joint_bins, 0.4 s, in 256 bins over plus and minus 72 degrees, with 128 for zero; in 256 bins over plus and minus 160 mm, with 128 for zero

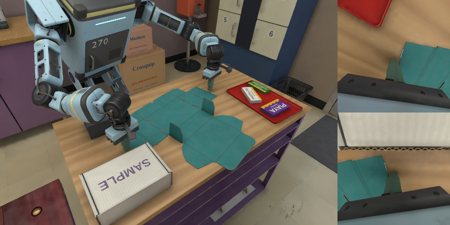R joints 77 31 -40 76 50 -101 25, 591 -299 18, 1 1 -100, 0 -100 -1, 0. L joints 88 38 -63 77 66 -91 34, 588 286 18, 0 0 -100, 0 -100 0, 0. Torso joints 388. Base. Camera 1073 -582 624, -53 57 -63, 74 67 0

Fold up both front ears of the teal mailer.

128 127 127 126 127 129 127 0 127 127 128 127 127 129 127 0 128 128 128 128
